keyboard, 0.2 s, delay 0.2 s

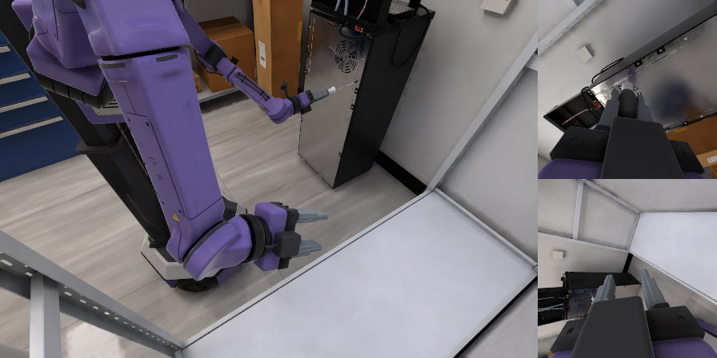R 72 413 231, 79 50 36, -17 74 -65, 47. L 197 566 929, 86 0 51, -34 75 57, 29. Base. Camera 1312, -2 76 65, 100 3 0

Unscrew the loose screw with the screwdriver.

L> a3 s2 i5 j3 x10
